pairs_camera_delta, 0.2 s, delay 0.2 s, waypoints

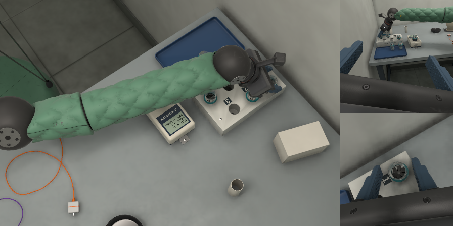R 268 -89 1125, 63 9 77, 32 88 -36, 52. L -207 -582 1123, 54 80 -26, -81 58 11, 110. Camera 1076, -1 -38 -92

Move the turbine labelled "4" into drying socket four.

R: position x=-16 y=-10 z=-35 rotation rx=-0.5 ry=+0.5 rz=-0.4 | L: position x=+0 y=+0 z=+0
